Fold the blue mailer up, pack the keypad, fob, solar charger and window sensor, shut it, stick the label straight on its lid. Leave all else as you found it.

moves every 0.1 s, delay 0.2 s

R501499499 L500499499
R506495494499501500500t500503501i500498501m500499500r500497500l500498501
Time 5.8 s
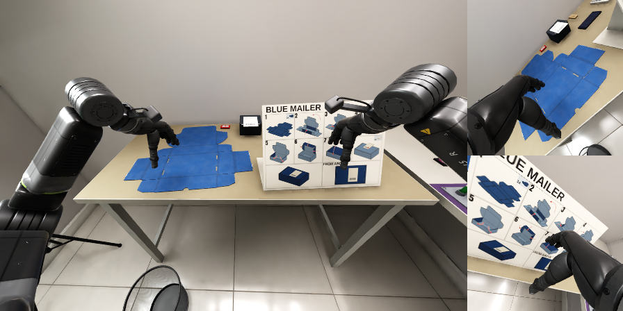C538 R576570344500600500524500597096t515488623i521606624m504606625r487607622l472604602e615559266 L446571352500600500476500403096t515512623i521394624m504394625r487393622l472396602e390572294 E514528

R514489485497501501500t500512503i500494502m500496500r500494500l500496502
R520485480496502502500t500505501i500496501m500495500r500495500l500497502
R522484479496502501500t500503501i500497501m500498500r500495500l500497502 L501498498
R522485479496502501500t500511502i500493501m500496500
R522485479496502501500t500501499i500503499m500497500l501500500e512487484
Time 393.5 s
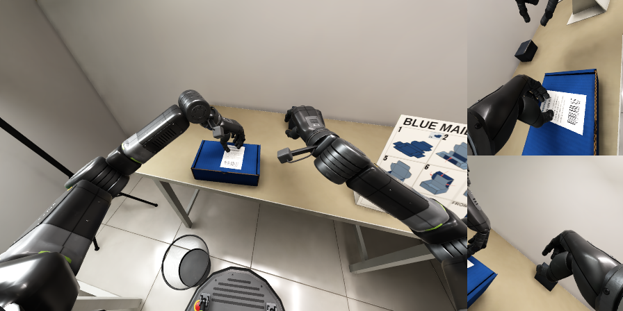C547 R545575355493572569493431572013t515527624i516566625m506544574r490540566l479539560e615587270 L500602358501600501413502450026t515474624i521433625m504433625r488432622l472430610e416581308 E506541

hold
L505502502
L509506505
R500499499 L508510504
L503511501
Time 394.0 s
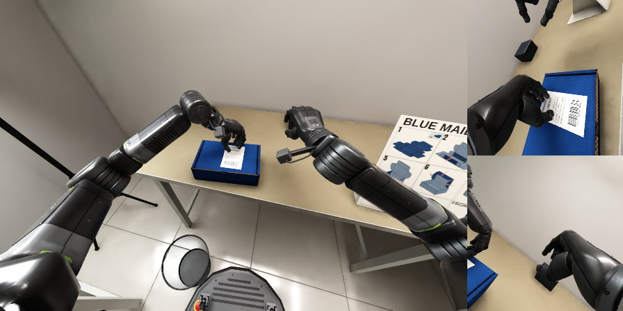C547 R545575355493572569493431572013t515527624i516566625m506544574r490540566l479539560e615587270 L502602359502600501413502450026t515474624i521433625m504433625r488432622l472430610e417581309 E506541

L499508499
L498504499
L499504499
L499503499t500500501
L499497499
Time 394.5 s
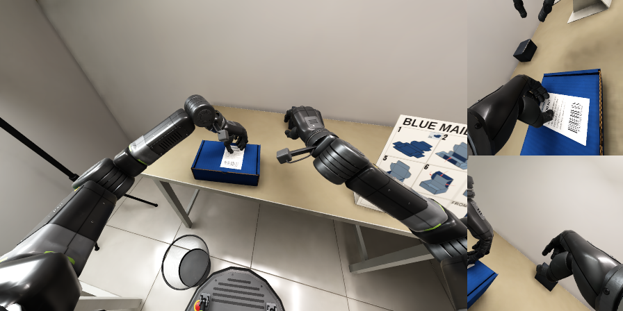C547 R545575355493572569493430572013t515527624i516566625m506544574r490540566l479539560e615587271 L503605360502600501413502450026t515474624i521433625m504433625r488432622l472430610e419583309 E506541

L495492499t501500501i500499500
L478491500
L462495500
L470504500
L489511499
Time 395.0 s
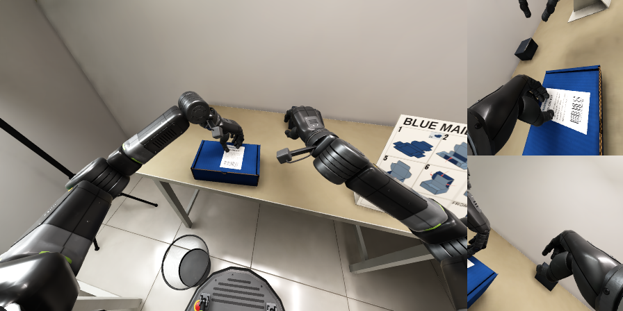C547 R544576355493572569493431572013t515527624i516566625m506544574r490540566l479539560e615587270 L497603360501600501413502450026t515474625i521432625m504433625r488432622l472430610e416582308 E506541

L499508500
L500504500
L500505499t499500499
L500503499
L500497499
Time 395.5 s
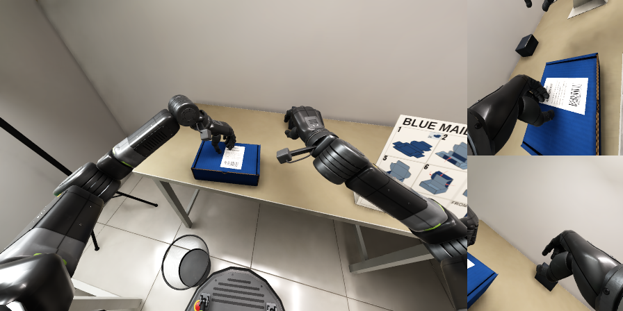C547 R545575356493572569493431572013t515527624i516566625m506544574r490540566l479539560e615587271 L492605361502600501413502450027t516474625i521432625m504433625r488432622l472430610e411583305 E506541

L501491497m499498501
L508489488e500494502
L515492478m500499500
L517497474m500501499
L517502475
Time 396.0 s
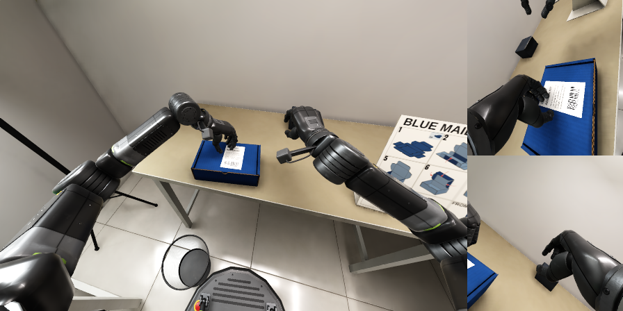C547 R545576355493572569493431572013t515527624i516566625m506544574r490540566l479539560e615587270 L494603357502600501413502450027t515474624i521432625m503432626r488432622l472430610e411582306 E506541

L510507486
L503511495
L500509499
L499504499
Lt500500501
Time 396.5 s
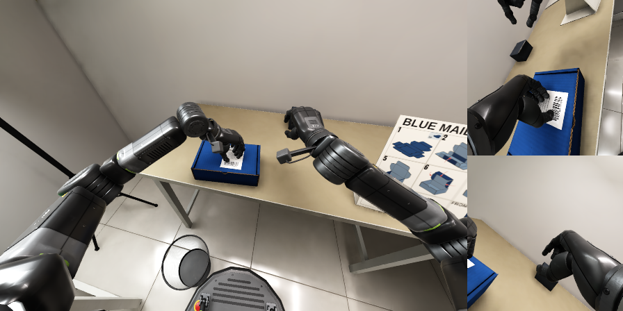C547 R545576356493572569493431572013t515527624i516566625m506544574r490540566l479539560e615587270 L500606349502600501413502450027t515474624i521432625m504433625r488432622l472430610e412584305 E506541

L500502499
L500496499i500501501
L499491496m500500501
L497490482i500501500
L495495469
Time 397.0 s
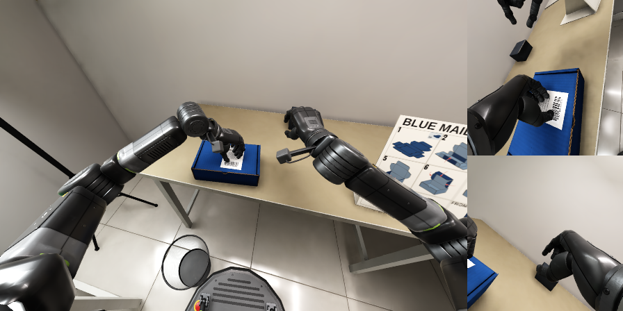C547 R545576356493572569493431572013t515527624i516566625m506544574r490540566l479539560e615587270 L500605349501600501413501450027t515474625i521432626m504433625r488432622l472430610e413584305 E506541

L496504476
L498506491
hold
hold
hold
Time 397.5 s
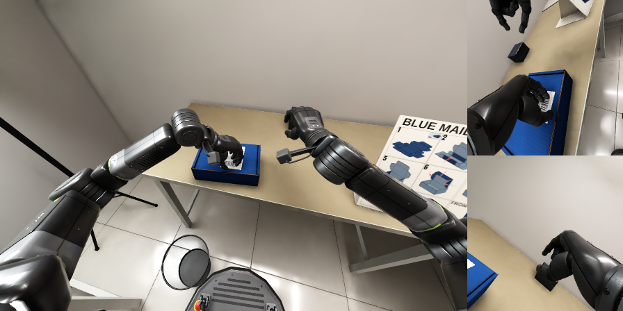C547 R545576356493572569493431572013t515527624i516566625m506544574r490540566l479539560e615587271 L499605341501600501413502450026t515474625i521433625m504433626r488432622l472430610e409585303 E506541

L500499499
L500502499
L500504500
L500504501
L499503500
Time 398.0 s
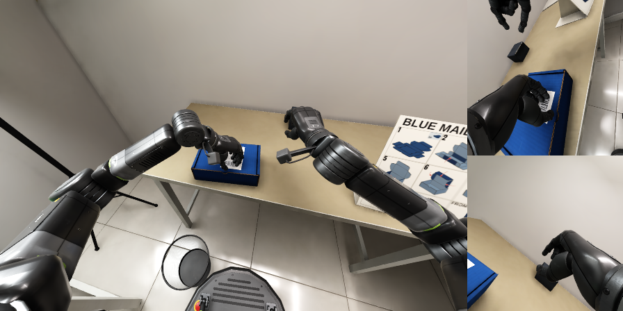C547 R545576356493572569493431572013t515527624i516566625m506544574r490540566l479539560e615587270 L499606341502600501413502450026t515474625i521433625m504433625r488432622l472430610e409586303 E506541

Li500499500
L499502500m500498500
L499496499
L498488499t500499499i500499500
L494474501
L488465503
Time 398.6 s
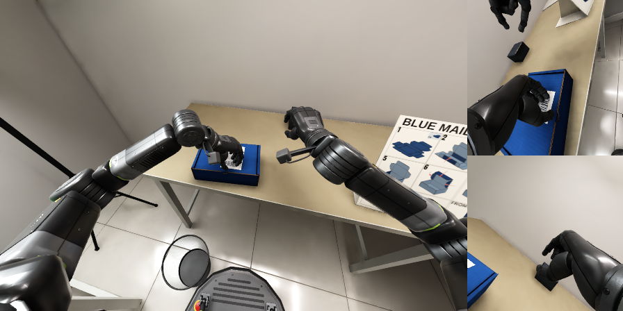C547 R545576356493572569493431572013t515527624i516566625m506544574r490540566l479539560e615587271 L499606341502600501413502450026t515474625i521433625m504433625r488432622l472430610e409586303 E506541

L478461506m500501500
L469461508
L463465510
L462471511
L475483507
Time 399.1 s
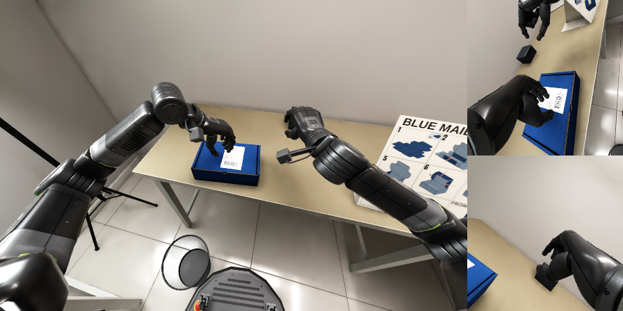C547 R545576356493572569493431572013t515527624i516566625m506544574r490540566l479539560e615587270 L490589344502600501413502450026t515473624i521432625m504432625r488432622l472430610e404577304 E506541

L491494501
hold
hold
Ri499501500 L501499499
Rt499496501i499506501m500500504r500500501
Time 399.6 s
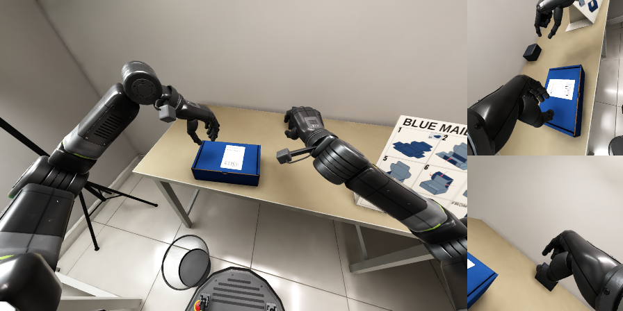C547 R545576356493572569493431572013t515527624i516566625m506544574r490540566l479539560e615587270 L479581347502600501413502450026t515473624i521432625m504433625r488432622l472430610e399573302 E506541

Rt499484502i500519502m499502519r499499514l500499504
Rt500471501i501529501m498522542r498511539l500500526
Rt500467498i505531498m496555545r495545553l497523546
Rt501475496m498553529r498567539l492558539
Rt500487497i505510497m500536508r499550516l491563516
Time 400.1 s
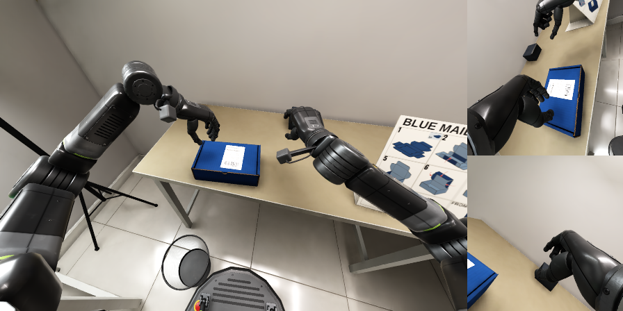C547 R545576356493572569493431572039t514512626i515585628m505546596r490539583l479537567e615587270 L479581347501600501413502450026t515473624i521432625m504433625r488432622l472430610e400573302 E506541

Rm501518500r501526500l496542497
Rr501509498l500514495
Rm500505500l501505497
R500496499i500504499e497503499 L500496499
R500490498r500501500e491506497 L500490499e502493499
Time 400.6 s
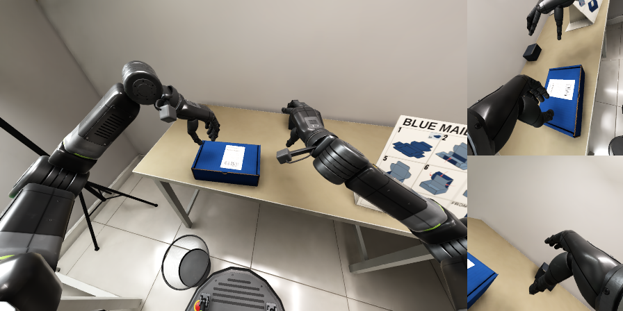C547 R545576356493572569493431572096t515488623i521602625m504605626r487604622l472602604e615587270 L479581347501600501413502450026t515473624i521432625m504433625r488432622l472430610e400573302 E506541

R500483498e487503494 L500483498e504488497
R500476498501500500500e486497493 L500477498e504482496
R500472498l500501499e485493495 L500473498e505478497
R500473499e486491497 L500472499e505478498
R500476500e489489497 L500476500e504479497
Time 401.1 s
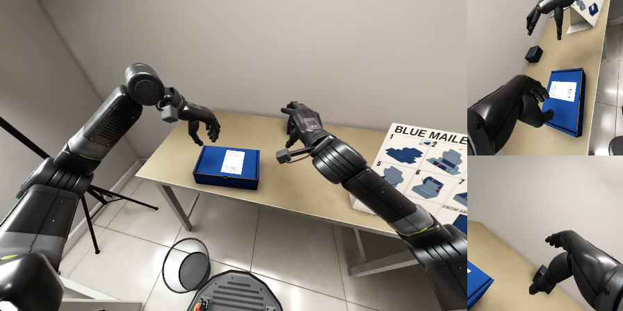C546 R545575357493572569493430572096t515488623i521606624m504606626r488607622l472603603e611593271 L480581349502600501413502450026t515473624i521432625m504433625r488432622l472430610e401572303 E506541

R501479500e491488496 L500480500e502481496
R501481499e491488496 L500481499e502482497
R500481499e492488496 L500481499e502482497
R499482499e492488496 L500481499e502483497
R500481499e491488496 L500480499e503482497
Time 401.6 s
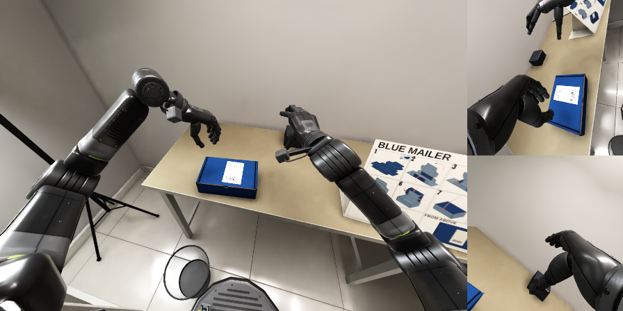C543 R546575363493572569493430571096t515488623i521606624m504606626r488607622l473601604e606600274 L480580355502600501413502450026t515473624i521432625m504433625r488432622l472430610e404574308 E506541

R501480500e490488497 L500480499e503482498
R500481500e489489497 L501481500e503483498
R500483499e488490496 L501483500e502484498
R500487499e488493493 L500487499e501486496
R500493499500500500500e488500495 Le501494497
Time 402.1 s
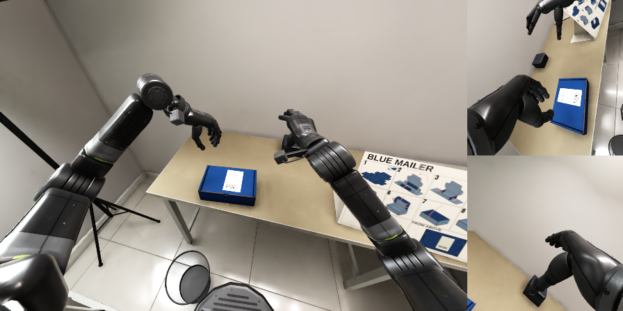C542 R546576367493572569493430571096t515488623i521606624m504606626r488607622l473601604e601605276 L481582358501600501413502450026t515473624i521432625m504433625r488432622l472430610e406576310 E506541

Re492503498
hold
R501498499
hold
R502498498499500500500t500502501i500497501m500499500r500498500l499501499
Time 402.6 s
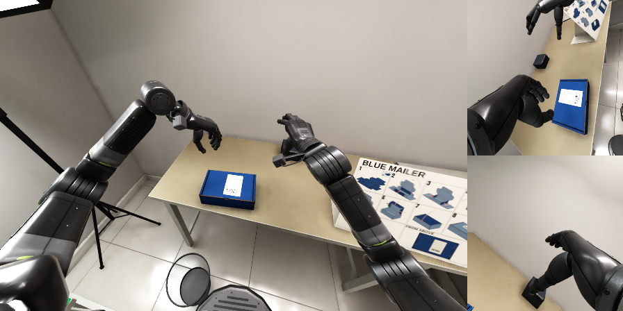C542 R546579368493572569493430571096t515488623i521606624m504606626r488607622l473601604e597610274 L481584359501600501413502450026t515473624i521432625m504433625r488432622l472430610e406578310 E506541

R515496499495502501500t500503501i500496501r500497500 L500498499
R533494499490504501500t500510502i500492502m500497500r500494500l499500500
R544493498487505501500t500504501i500497500m500497500r500497500
R548493497486506502500t500503500i500497500m500496500r500496500l499500500
R548493496487506502500t500501500i500498500m500495500r500496500l500499500
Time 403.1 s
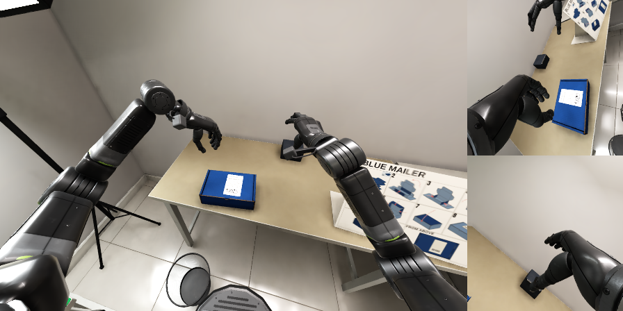C542 R556578367495578562496438578093t515494625i521600626m504604625r488602622l473599605e601607275 L481584359502600501413502450026t515473624i521432625m504433625r488432622l472430610e406578310 E506541

R548494495487505501500t500504500i500497500r500495500l500499501
R548495494486505501500t500504500i500496500m500495500r500495500l500499500
R548496494486505501500t500504500i500496500m500495500r500495500l500499501
R550497493486505502500t500504500i500496500m500495500r500495500
R550497492487506502500t500504500i500496500m500495500r500495500l500497502
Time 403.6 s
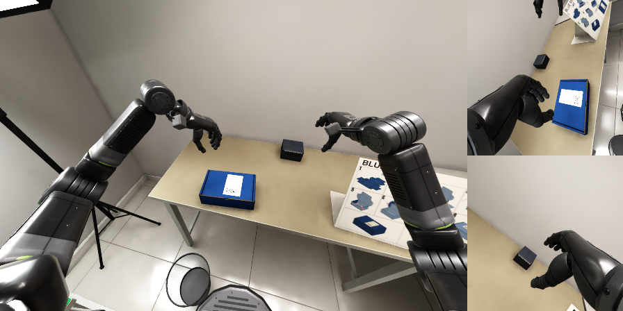C542 R582576364497592540507460591083t515499625i521595626m504597625r488596622l473595607e612596274 L481584359501600501413502450026t515473624i521432625m504433625r488432622l472430610e406578310 E506541

R550498491487506501500t500504500i500496500m500495500r500495500l500496502
R548500491486505501500t500503500i500496500m500495500r500495500l500497501
R547502490486505501500t500503500i500496500m500495500r499495500l500495501
R547503490487505501500t500503500i500496500m500495500r499495500l500495501
R547504489487505501500t500503500i500496500m500495500r500495500l500495500
